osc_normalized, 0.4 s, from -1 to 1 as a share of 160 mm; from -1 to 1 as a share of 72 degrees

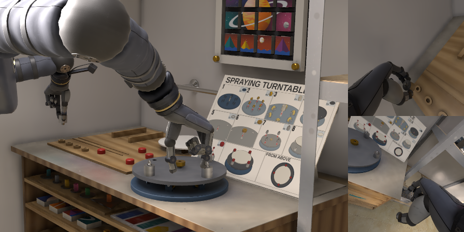R 451 -239 152, 0 0 -100, 99 17 0, 36, tips 15 12 124, 15 81 125, 6 44 74, -10 40 66, -21 39 59. L 326 626 103, 0 0 -100, 3 -100 0, 22, tips 15 -28 124, 24 -65 125, 7 -64 125, -10 -40 60, -21 -40 55. Base. Camera 46 -1277 461, 33 93 -18, 94 -34 1

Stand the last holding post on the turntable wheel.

[0.000, 0.000, 0.000, 0.000, 0.000, 0.000, 0.25, 0.000, 0.000, 0.000, 0.000, 0.000, 0.000, 0.000, 0.000, 0.000, 0.000, 0.000, 0.000, 0.000, 0.000, 0.000, 0.267, -0.449, 0.167, 0.003, -0.002, -0.158, 0.87, 0.000, -0.024, -0.006, -0.002, 0.006, 0.000, -0.005, 0.008, 0.000, 0.000, -0.003, -0.008, -0.004, -0.005, -0.017, 0.000, 0.000, 0.000]
